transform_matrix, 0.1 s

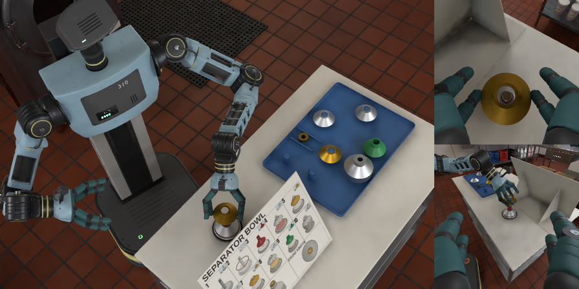R 411 -197 302, 33 87 -37, 94 -34 3, 112, tips 19 -66 131, 19 66 131, -19 66 131, -19 -66 131. L 553 98 129, 55 -44 -71, -63 -78 0, 86, tips 19 51 131, 19 -51 131, -19 -44 132, -19 43 132. Base. Camera 1246 -214 1627, -51 24 -83, 54 84 -9
right matrix: 0.105 0.940 0.325 0.411 0.357 -0.341 0.870 -0.197 0.928 0.025 -0.372 0.302; gripper: 0.112; thumb: 0.019 -0.066 0.131; index: 0.019 0.066 0.131; middle: -0.019 0.066 0.131; ring: -0.019 -0.066 0.131
left matrix: 0.556 -0.625 0.547 0.553 -0.444 -0.780 -0.441 0.098 0.703 0.003 -0.711 0.129; gripper: 0.086; thumb: 0.019 0.051 0.131; index: 0.019 -0.051 0.131; middle: -0.019 -0.044 0.132; ring: -0.019 0.043 0.132
base: 0.000 0.000 0.000

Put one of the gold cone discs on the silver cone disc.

right matrix: 0.104 0.940 0.325 0.411 0.357 -0.340 0.870 -0.197 0.928 0.026 -0.371 0.302
left matrix: 0.555 -0.625 0.549 0.553 -0.442 -0.781 -0.442 0.096 0.705 0.003 -0.709 0.125; thumb: 0.019 0.052 0.131; index: 0.019 -0.051 0.132; middle: -0.019 -0.037 0.132; ring: -0.019 0.036 0.132
